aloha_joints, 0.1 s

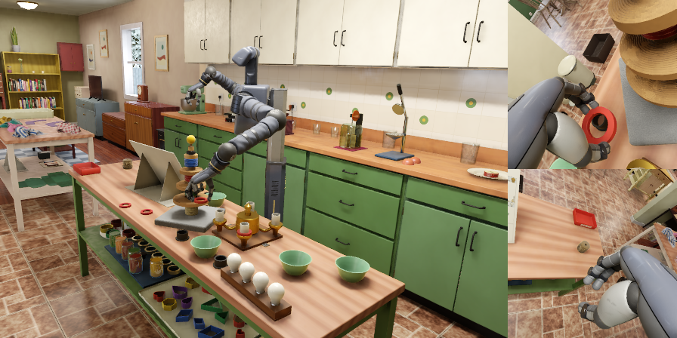R joints 103 65 -71 132 -96 88 -125, 429 -210 443, 0 0 -100, 98 21 0, 25, tips 15 27 125, 24 66 125, 6 67 125, -10 41 66, -22 39 59. L joints 99 128 -115 77 121 -46 -58, 166 736 154, 0 0 -100, -99 -16 0, 48, tips 15 -15 124, 24 -78 125, 6 -78 125, -10 -42 56, -22 -42 51. Torso joints 749. Base. Camera -164 2148 663, 8 -96 -26, -100 -9 3
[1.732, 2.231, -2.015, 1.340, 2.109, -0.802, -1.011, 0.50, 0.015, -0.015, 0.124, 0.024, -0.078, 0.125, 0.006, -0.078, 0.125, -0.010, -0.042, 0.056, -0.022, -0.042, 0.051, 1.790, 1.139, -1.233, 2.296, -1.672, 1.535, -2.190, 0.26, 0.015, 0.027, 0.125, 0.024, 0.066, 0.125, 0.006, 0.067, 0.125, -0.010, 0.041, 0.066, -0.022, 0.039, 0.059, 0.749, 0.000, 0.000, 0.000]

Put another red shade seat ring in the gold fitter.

[1.677, 2.303, -2.040, 1.423, 2.071, -0.667, -0.868, 0.35, 0.016, -0.032, 0.121, 0.023, -0.069, 0.123, 0.006, -0.069, 0.123, -0.011, -0.043, 0.056, -0.022, -0.042, 0.051, 1.790, 1.140, -1.233, 2.296, -1.672, 1.535, -2.191, 0.25, 0.015, 0.027, 0.125, 0.024, 0.066, 0.125, 0.006, 0.067, 0.125, -0.010, 0.041, 0.065, -0.021, 0.039, 0.059, 0.749, 0.000, 0.000, 0.000]
